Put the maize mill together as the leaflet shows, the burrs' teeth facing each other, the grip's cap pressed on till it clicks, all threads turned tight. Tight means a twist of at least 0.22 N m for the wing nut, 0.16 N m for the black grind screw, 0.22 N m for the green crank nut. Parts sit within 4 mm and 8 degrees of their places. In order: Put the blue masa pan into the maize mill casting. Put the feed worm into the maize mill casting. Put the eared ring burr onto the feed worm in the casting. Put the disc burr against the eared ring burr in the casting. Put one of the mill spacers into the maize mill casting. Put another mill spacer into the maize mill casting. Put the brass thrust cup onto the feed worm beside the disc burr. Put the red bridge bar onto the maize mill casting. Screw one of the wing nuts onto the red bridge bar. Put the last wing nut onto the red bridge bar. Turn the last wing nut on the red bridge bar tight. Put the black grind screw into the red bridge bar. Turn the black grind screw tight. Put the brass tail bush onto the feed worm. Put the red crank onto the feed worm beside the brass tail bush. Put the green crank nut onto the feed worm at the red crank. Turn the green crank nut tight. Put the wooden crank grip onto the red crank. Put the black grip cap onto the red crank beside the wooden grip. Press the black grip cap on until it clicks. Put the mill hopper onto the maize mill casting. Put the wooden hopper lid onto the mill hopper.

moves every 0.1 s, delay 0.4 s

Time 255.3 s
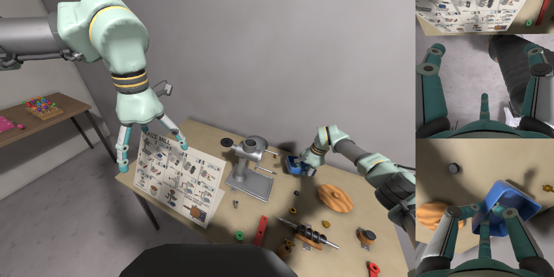C540 R616651368502600507518493598000t500490645i505503646m495503646e616581294 L465566323500600500600500499142t500582647i571459647m429459647e398512299

R490495480502477502500
R490495481502477502500
R490495481502477502500
R490495481502477501500
R489495480502477501500
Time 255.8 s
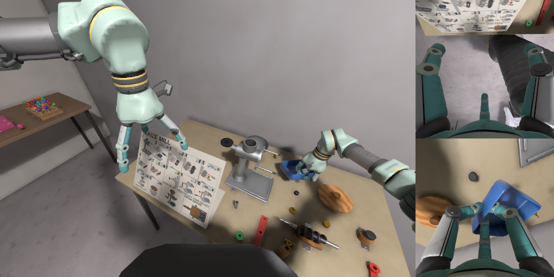C540 R612650359497600507485492599000t500490645i505503646m495503646e623579286 L465566323500600500600500499142t500582647i571459647m429459647e398512299

R489495480502477501500
R489495481503477502500
R490495481503478502500
R490496481503478502500
R489496481503478502500
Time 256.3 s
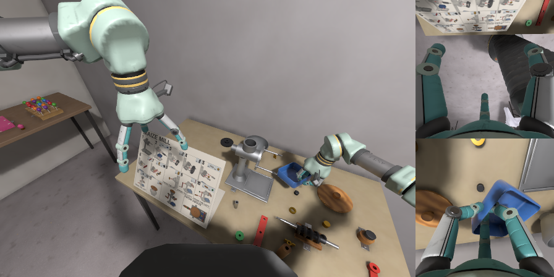C540 R608648352492599508453489588000t500490645i505503646m495503646e628578280 L465566323500600500600500499142t500582647i571459647m429459647e398512300

R482498484504477502500
R474501490504478501500
R461507502503482501500
R453512512502487501500
R454513517
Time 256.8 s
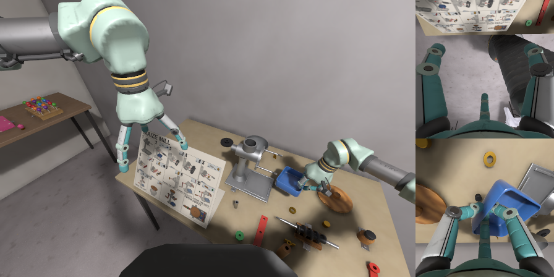C540 R604647344487599509427484567000t500490645i505503646m495503646e633576273 L465566323500600500600500499142t500582647i571459647m429459647e398512300

R463511516501497500500
R478506510
R489501504
hold
hold
